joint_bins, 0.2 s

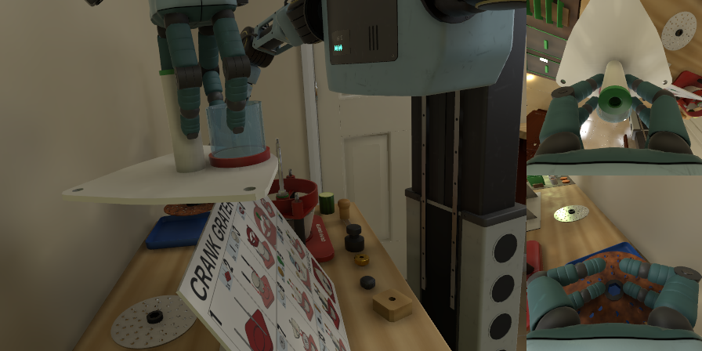R joints 61 82 -128 80 40 53 113, 385 -418 84, 68 61 -41, 67 -74 0, 14, tips 18 -17 107, 19 13 105, -19 19 108, -19 -19 108. L joints 98 59 -81 111 -81 103 -38, 435 237 371, 0 0 -100, -1 -100 0, 20, tips 18 18 131, 19 -18 131, -19 -29 130, -19 30 131. Torso joints 807. Base. Camera 511 600 414, -31 -91 -27, -93 35 -10

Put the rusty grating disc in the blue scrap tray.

127 127 128 127 130 130 127 31 128 128 128 128 128 128 128 128 128 128 128 128 128 128 128 128 128 128 128 11 128 128 128 128 128 128 128 128 128 128 128 128 128 128 128 128
